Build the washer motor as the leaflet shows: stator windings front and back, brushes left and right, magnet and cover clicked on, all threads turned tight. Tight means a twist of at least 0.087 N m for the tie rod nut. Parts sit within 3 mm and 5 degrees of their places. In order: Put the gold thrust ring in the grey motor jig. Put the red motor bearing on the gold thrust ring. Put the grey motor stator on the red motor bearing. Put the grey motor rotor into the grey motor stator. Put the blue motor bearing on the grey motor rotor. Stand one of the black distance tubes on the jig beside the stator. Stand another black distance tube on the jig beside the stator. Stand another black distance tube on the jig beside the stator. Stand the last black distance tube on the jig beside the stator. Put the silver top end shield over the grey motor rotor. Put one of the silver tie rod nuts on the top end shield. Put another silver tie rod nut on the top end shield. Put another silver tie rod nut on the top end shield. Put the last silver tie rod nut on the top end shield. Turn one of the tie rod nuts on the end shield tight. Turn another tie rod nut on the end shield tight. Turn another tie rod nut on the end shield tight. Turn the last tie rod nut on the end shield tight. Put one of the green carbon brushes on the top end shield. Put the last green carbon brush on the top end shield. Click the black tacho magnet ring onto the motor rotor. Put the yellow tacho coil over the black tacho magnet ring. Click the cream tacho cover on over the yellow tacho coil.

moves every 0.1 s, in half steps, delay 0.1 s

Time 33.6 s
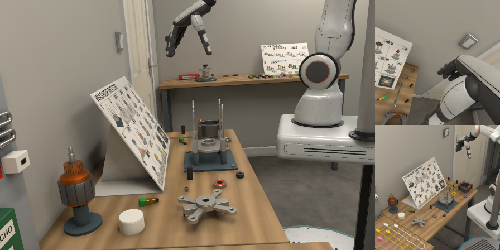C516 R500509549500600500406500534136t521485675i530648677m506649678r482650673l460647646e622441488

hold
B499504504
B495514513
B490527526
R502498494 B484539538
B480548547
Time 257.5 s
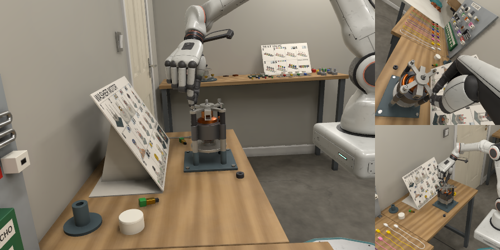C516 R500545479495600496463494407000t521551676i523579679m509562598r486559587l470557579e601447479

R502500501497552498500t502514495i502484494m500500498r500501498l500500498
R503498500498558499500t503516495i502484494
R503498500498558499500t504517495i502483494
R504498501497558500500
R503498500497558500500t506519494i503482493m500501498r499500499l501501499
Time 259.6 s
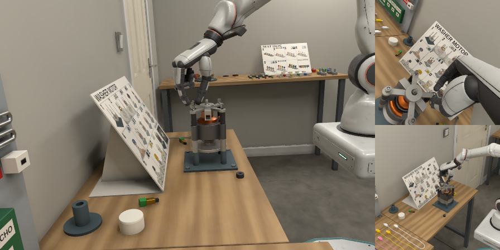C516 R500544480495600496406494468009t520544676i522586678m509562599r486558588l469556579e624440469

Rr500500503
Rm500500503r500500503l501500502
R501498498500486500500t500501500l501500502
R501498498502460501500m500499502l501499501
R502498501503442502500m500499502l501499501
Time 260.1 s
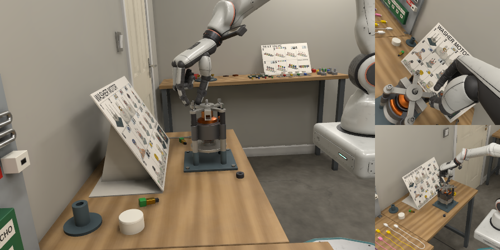C516 R500544479495600496409494460007t521546677i522587678m509563603r486557594l469557583e623441470

R502498501503432502500l501499501
R500500500502426501500
R500500500502424501500m500500501
R502500501500432500500
R502500501500458500500
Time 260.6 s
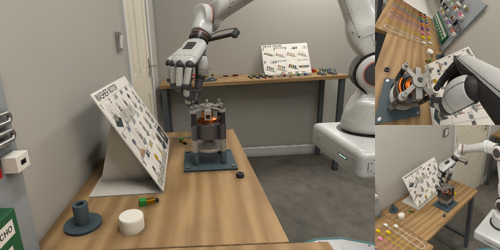C516 R500544479494600497453494412007t521547677i522587678m509562605r486557594l470556584e607445476

R502500501498486499500
hold
hold
hold
hold
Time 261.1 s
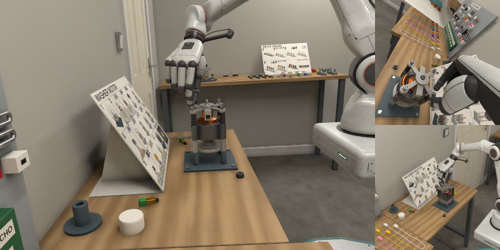C516 R500544479495600495464494407007t521547677i522587678m509562605r486557594l470556584e602447479

Rt500504500i500498501
Rt500506500i500497501
Ri500495500
Rt500501500i501493500
Ri501493500
Ri501494500
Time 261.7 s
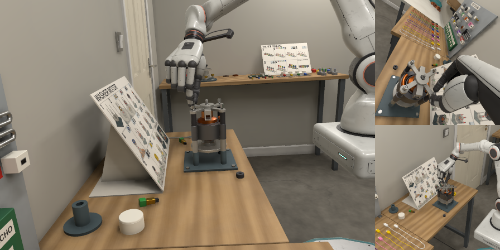C516 R500544479495600496464494407001t521550677i522582679m509562606r486557594l470556584e602447479

Rt501508498i501493498m500500499
Rt502520494i503484493m500500496r500500496l500500497
Rt503529489i505474488m500499495l501500496
Rt504530488i505472487m500500495r500500496l501501496
Ri502473488m500500495r500500496l501501496
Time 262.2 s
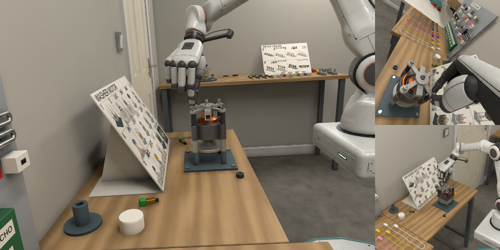C516 R500544479495600496464494407000t520553676i528577678m509562601r486557590l470556581e602447479

Rt505528489m500500496r500500496
Rt507528489m500500496r500501496l500501497
Rm500500496r500501496l500501497
Rm500500496r500501496l500501497
Rt507527489m500500496r500501496l500501497
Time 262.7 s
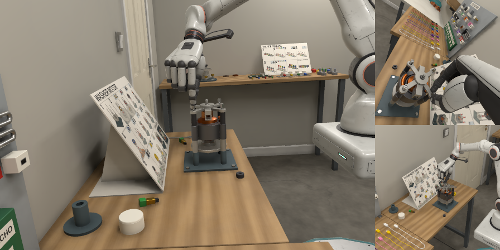C516 R500544479495600495463494407000t520554676i530577678m509562594r486558584l470558576e602447479

hold
R504498498500504500500t509527489i498473487m500501497r499502498l500501498
R504500498500524497500
R501498498500546497500
R500498500498556499500t512528489i503474488m500501499r500502498
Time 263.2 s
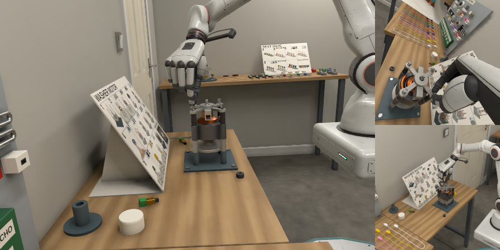C516 R500544479496600495451494413000t518553676i525577678m509563589r486560580l469559573e604446478

R500498503497556500500t513529489i503475489
R500498503497558500500
R502498501498558499500
R504498498498558499500t513529489i498474488
R502498497500552500500t514528489i497473487
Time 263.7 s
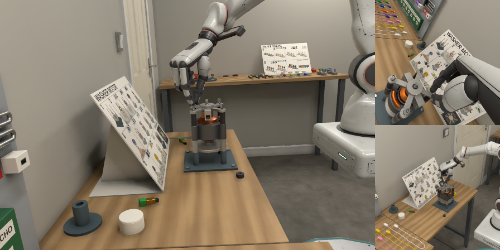C516 R500544480496600495413494451000t518554676i532575678m509564589r486561579l469559572e617442472

R501498498502530501500
R498498506503510502500i502476489
Ri503479491
R496498512
Rt507526490i503481492
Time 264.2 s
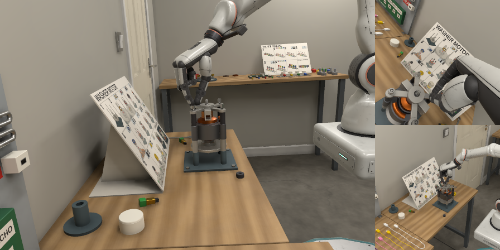C516 R501544478496600495406495468000t524555676i524574677m509564589r486561579l469559572e624440469

Rt504512496i502491496
Rt499500500i500500499
Rt500499500i500501500
Rt499498500i499501500
Rt498499499i500500499
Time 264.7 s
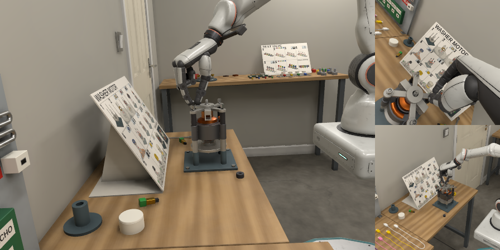C516 R500544479496600495405494468000t527552677i523578678m509564589r486561579l469559572e624440469

Rt497499499i500501499
Rt496496500i499506500m500500503r500499502l500499502
Rt495495500i498508500m500498510r500497509l501497508
Ri498508501m500499507r500498506l501498506
Rt499499500i500503501m500499509r500499504l501497505
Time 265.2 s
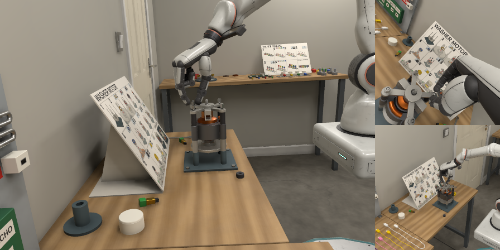C516 R500544480495600495405494468006t522546676i522585677m509562595r486559585l469557577e624440469

Rm500500508r500497505l501498504
R503498500i500499500
R503498500502484501500r500499504
R501498498502458501500m500500502r500501502l500501502
R500498500502440501500r500501502
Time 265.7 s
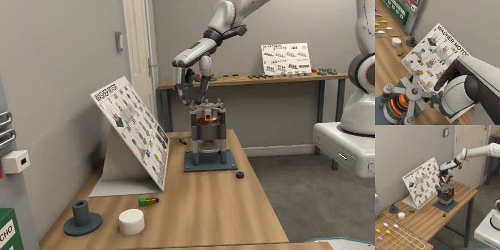C516 R500544479495600496409494460007t521546676i522587678m509562604r486556591l470554582e623441470

R500500503503428502500r500501502l500501502
R502500501503424502500
R500500500502424501500
R501500498500432500500
R502502501498462499500
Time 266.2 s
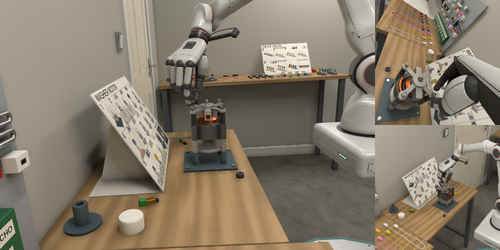C516 R500544479494600497454494411007t521546676i522587678m509562606r486557594l469556585e607445477

R502502501498488499500
hold
hold
Ri500499500
Rt500504500i500495500
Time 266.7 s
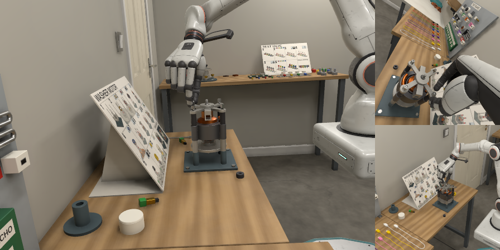C516 R500545479495600495464494407007t521546676i522587678m509562606r486557594l470556585e601447479

hold
Rt500504500i501495500
Rt500504500i501495500
Rt500499500i501495500
Rt500501500i500498500
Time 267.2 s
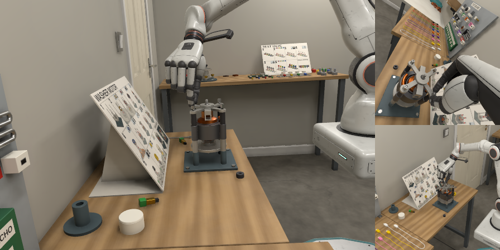C516 R500544479495600495464494407000t521550677i523580679m509562606r486557594l470556585e601447479

Rt501506498i501494497m500500498r500500499l501500499
Rt501509498i501493497m500500496r500500497l501500497
hold
Ri501493498m500500497r499501497l500501497
Rt500508498i501491498m500500497r499501497
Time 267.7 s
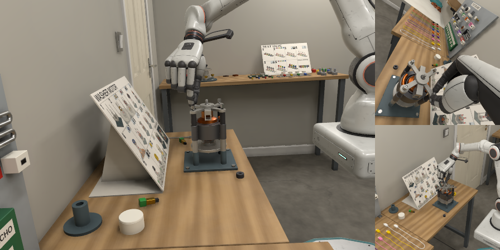C516 R500544479495600495464494407000t522552676i523579678m509562602r486557591l470556582e601447479

Rt500509497i501490497m500500497l500501498
hold
Rt501511497i502488496m500500498r500501498l501500498
Rt501512497i502488496m500500498r500501498
R503498500500506500500t501513496i502487495m500500498r500501498
R502498501498526499500t502514496i503486495m500500498l500500499
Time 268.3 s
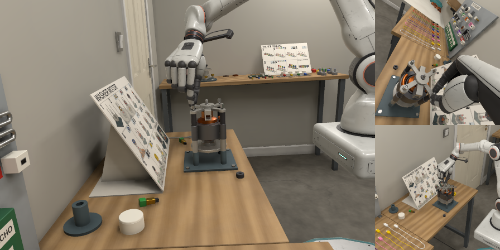C516 R500544479495600495464494407000t521552676i523578678m509562598r486558587l470557578e601447479

R502498501498548499500t502515495i503485494r500500498l500500499
R502498501498556499500
R503498500498558499500t504517495i502483494m500500498r500501498l501501498
R502498501498558499500
R502498501499558502500t506519494i502481493r500501498
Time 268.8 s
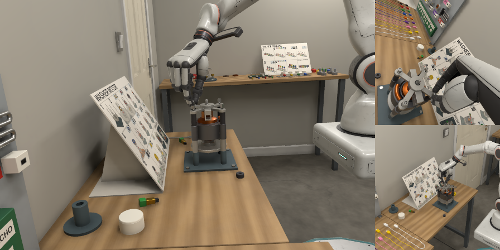C516 R500544479497600495426494433000t518552676i524578678m509562595r486559584l470558576e612443475

R503498500499556502500t507520493i503480492m500500499l500500499
R504498498498552499500
R504498498500530500500t508521493i504479492m500501498r499501499l500500499
Rt509522492i504479491r499501499
Rt509523492i504478491m500500498r500501498
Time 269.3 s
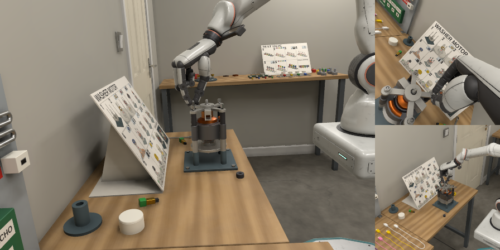C516 R500544480496600495405494468000t518554676i524577678m510563593r486560583l469558575e623441470

R504498495500500500500t509524491i503476490l501501499
hold
Rt509526490i504475489m500501498r500500499l500501499
Rt510525491
Rt505512497i502488496m500500499
Rt500499500i500501500m500499501l501500501
Rt500499500
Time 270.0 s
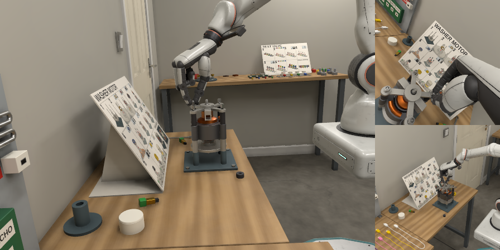C516 R500544480495600496405494468000t518553676i523577678m510564590r486560581l469559573e624441469

R502498497t501499500i500501500
Rt501499500i499501500
Rt501497500i499503500
Rt503494500i499507499m500498504r500498505l500499502
Rt504494500m500497506r500499505l501496505
Rt503497500i499505500m499499510r500499504l500498504
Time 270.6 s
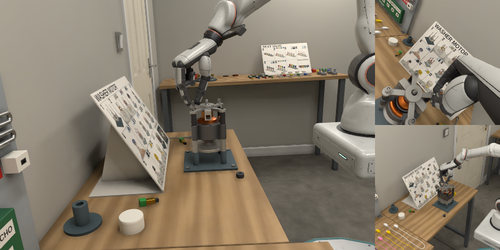C516 R500544480496600496405494468003t518548676i522582678m510562592r486560582l469559575e624440469

Rt502501501i500502501r500499503
Rt501502500m499502505r500500503l500500502
Ri500499500m500500503r500500503l501500502
R502498501502484501500m500500503r500500503l501500502
R503498500503458502500r499500503l500500502
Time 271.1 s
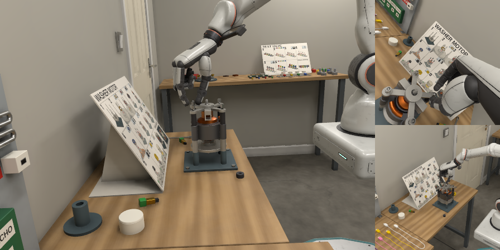C516 R500544480496600496405494468006t521547676i522587678m509562603r486558589l469556580e624441469

R500498500503440502500r499500503l500500502
R500498500502430501500l500500502
R500500500502424501500r500499502l501500502
R502500501502424501500
R502500501500434500500l501499501
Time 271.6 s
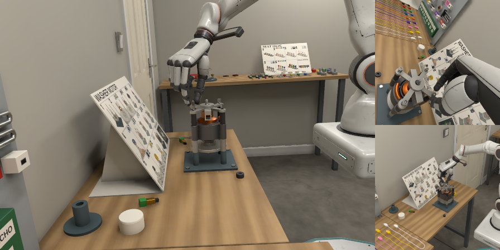C516 R500544479495600497437494423006t521547676i522587678m509561605r485558593l469556583e611444475

R502502501498464499500
R502502501498488499500
R503500500
hold
hold
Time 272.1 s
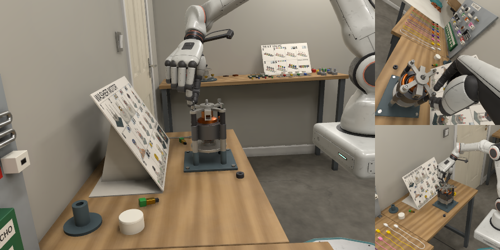C516 R500544479495600495464494407006t521547676i522587678m509561605r486557593l470555584e602447479

hold
Rt500502500i500496500
Rt500503500i500495500
Rt500503500i501495500
Rt500503500i501495500
Rt500499500i501495500
